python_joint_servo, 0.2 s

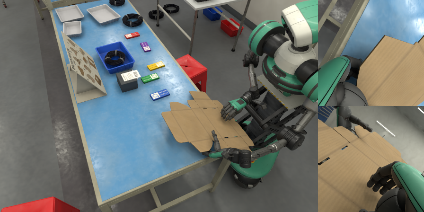R joints -13 23 -52 128 -65 -50 65, 353 4 760, 57 10 -81, 80 14 58, 42, tips 15 18 124, 21 75 125, 4 75 126, -12 76 122, -28 78 109. L joints 34 12 2 83 63 -86 70, 582 116 832, -7 -99 -9, -57 -3 82, 93, tips 15 7 124, 21 -101 125, 4 -101 125, -12 -102 122, -28 -101 104. Torso joints 198. Base. Camera 1055 564 1794, -26 -59 -76, -92 39 1
right.servo_j([-0.221, 0.399, -0.899, 2.243, -1.142, -0.877, 1.137])
right.gripper.move(0.042)
right.move_thumb(0.015, 0.018, 0.124)
right.move_index(0.021, 0.075, 0.125)
right.move_middle(0.004, 0.075, 0.126)
right.move_ring(-0.012, 0.076, 0.122)
right.move_little(-0.028, 0.078, 0.109)
left.servo_j([0.586, 0.211, 0.031, 1.445, 1.101, -1.497, 1.218])
left.gripper.move(0.093)
left.move_thumb(0.015, 0.007, 0.124)
left.move_index(0.021, -0.101, 0.125)
left.move_middle(0.004, -0.101, 0.125)
left.move_ring(-0.012, -0.102, 0.122)
left.move_little(-0.028, -0.101, 0.104)
torso.move(0.198)
base.move(0.000, 0.000, 0.000)

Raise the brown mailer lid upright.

right.servo_j([-0.220, 0.388, -0.898, 2.292, -1.119, -0.908, 1.082])
right.gripper.move(0.037)
right.move_thumb(0.015, 0.021, 0.124)
right.move_index(0.021, 0.071, 0.125)
right.move_middle(0.004, 0.070, 0.125)
right.move_ring(-0.012, 0.072, 0.122)
right.move_little(-0.028, 0.074, 0.109)
left.servo_j([0.585, 0.208, 0.024, 1.449, 1.100, -1.489, 1.226])
